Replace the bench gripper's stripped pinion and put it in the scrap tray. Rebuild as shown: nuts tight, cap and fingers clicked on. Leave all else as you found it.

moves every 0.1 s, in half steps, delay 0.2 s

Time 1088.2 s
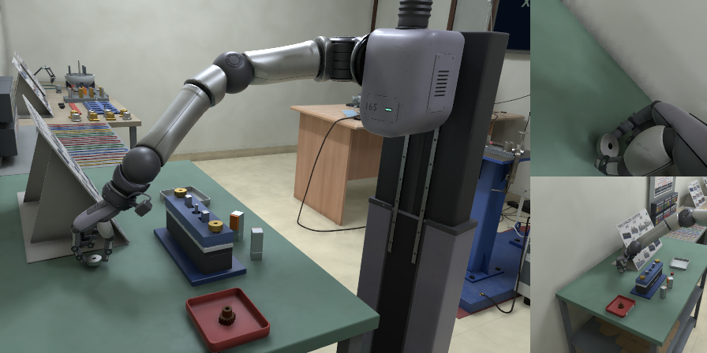C518 R423608436500600500405500470014t513520604i513555605m505537560r492534554e483522494

R512448503r500500498
R525426509501496502500m500500497r500500498
R546410515500494500500e482418564
R571402524500492500500m500500498r500500498
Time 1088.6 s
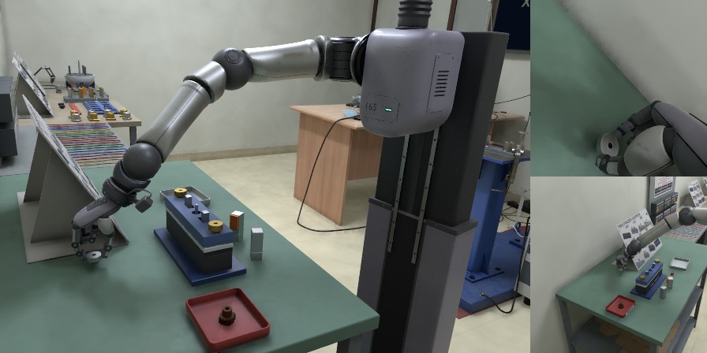C518 R424602436500600500405500469013t513521604i512555605m506537557r492534551e482517496

R592406533500488500500m500500498r500500498
R607412537500486500500
R618422541500486500500m500501498r500501498
R623432543499486498500
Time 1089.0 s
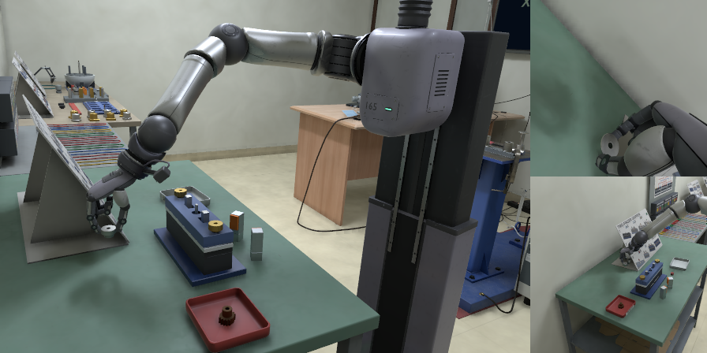C518 R436588440499600500407499464013t513521604i512555605m506537554r492534549e480503509

R625444543499484498500
R623454543501484497500e513470577
R615468540502486499500r499501499
R602482535502488499500
